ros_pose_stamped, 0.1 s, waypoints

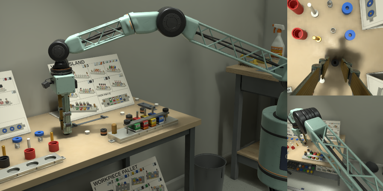R 365 -998 38, 0 0 -100, -78 -63 0, 45. Base. Camera 1758 -305 621, -93 -23 -28, -23 97 -2
pose: {position: {x: 0.3649, y: -0.9985, z: 0.0380}, orientation: {x: 0.902, y: -0.431, z: 0.001, w: 0.002}}
gripper: {position: 0.0449}
base: {forward: 0.0000, left: 0.0000, turn_left: 0.000}

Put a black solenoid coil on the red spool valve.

pose: {position: {x: 0.3649, y: -0.9985, z: 0.0380}, orientation: {x: 0.901, y: -0.433, z: 0.001, w: -0.001}}
gripper: {position: 0.0049}
base: {forward: -0.0002, left: 0.0001, turn_left: -0.001}
